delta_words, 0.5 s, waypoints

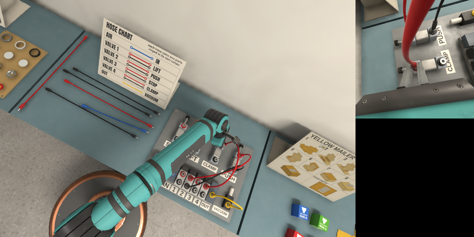R 376 860 163, 49 84 -25, -45 0 -90, 13. Base. Camera 961, 16 94 31, 99 -17 0

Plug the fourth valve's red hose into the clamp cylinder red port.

R left 1 down 10 tipaway 0 close 13 B500500500
